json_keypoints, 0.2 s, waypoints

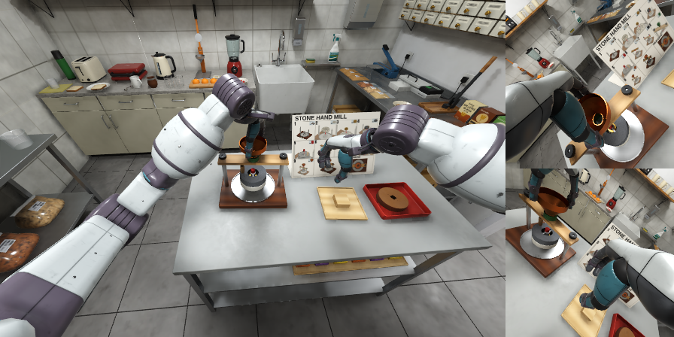R 588 -261 242, -1 0 -100, 96 29 -1, 55, tips 21 20 153, 34 95 154, 9 96 155. L 700 3 267, 0 3 -100, -96 29 0, 98, tips 22 0 154, 34 -119 155, 8 -118 155. Base. Head 1 44. Camera 129 1 689, 72 1 -69, 1 -100 0
{"right": {"points": [588.5, -261.0, 361.5, 551.7, -272.1, 241.8, 623.5, -250.7, 241.2], "thumb": [21.4, 20.3, 153.0], "index": [33.8, 95.4, 154.4], "middle": [9.4, 95.8, 154.7]}, "left": {"points": [699.2, 0.4, 387.1, 643.2, 20.9, 267.3, 756.1, -13.9, 266.9], "thumb": [21.9, 0.2, 154.0], "index": [33.7, -118.7, 155.3], "middle": [8.5, -118.0, 154.6]}, "base": [0.0, 0.0, 0.000], "head": [0.009, 0.767]}

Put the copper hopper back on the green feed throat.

{"right": {"points": [588.8, -259.7, 361.6, 552.1, -271.1, 241.9, 624.3, -249.4, 241.4], "thumb": [21.4, 20.4, 153.0], "index": [33.8, 96.2, 154.4], "middle": [9.4, 95.7, 154.7]}, "left": {"points": [701.0, 0.7, 392.7, 640.6, 21.8, 274.0, 758.4, -14.6, 271.6], "thumb": [21.8, 3.7, 154.4], "index": [33.7, -121.8, 155.3], "middle": [8.5, -121.7, 154.6]}, "base": [0.0, 0.0, -0.001]}
